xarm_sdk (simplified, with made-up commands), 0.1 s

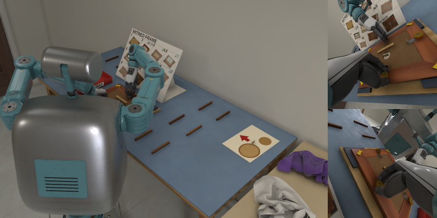R 585 -166 50, 0 0 -100, -94 35 0, 19, tips 16 29 124, 24 63 125, 6 64 125. L 443 -26 50, 0 0 -100, -94 34 0, 19, tips 14 -30 125, 23 -63 125, 6 -64 125. Base. Camera -851 -381 973, 81 3 -58, 3 -100 0
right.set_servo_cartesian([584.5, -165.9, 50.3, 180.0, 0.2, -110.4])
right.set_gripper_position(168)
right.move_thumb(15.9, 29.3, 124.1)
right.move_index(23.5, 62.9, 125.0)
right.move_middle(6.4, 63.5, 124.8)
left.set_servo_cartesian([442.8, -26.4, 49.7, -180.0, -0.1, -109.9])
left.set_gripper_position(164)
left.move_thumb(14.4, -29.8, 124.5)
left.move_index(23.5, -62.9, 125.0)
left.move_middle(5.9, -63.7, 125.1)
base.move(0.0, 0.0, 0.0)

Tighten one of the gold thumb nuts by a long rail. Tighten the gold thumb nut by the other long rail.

right.set_servo_cartesian([584.4, -165.8, 50.6, 180.3, 0.1, -110.4])
right.set_gripper_position(38)
right.move_thumb(15.8, 36.0, 122.7)
right.move_index(23.4, 60.0, 124.0)
right.move_middle(6.2, 61.4, 124.2)
left.set_servo_cartesian([443.8, -26.3, 49.7, -180.0, 0.1, -109.9])
left.set_gripper_position(30)
left.move_thumb(16.4, -40.8, 121.5)
left.move_index(22.9, -59.5, 123.9)
left.move_middle(5.8, -60.3, 123.8)
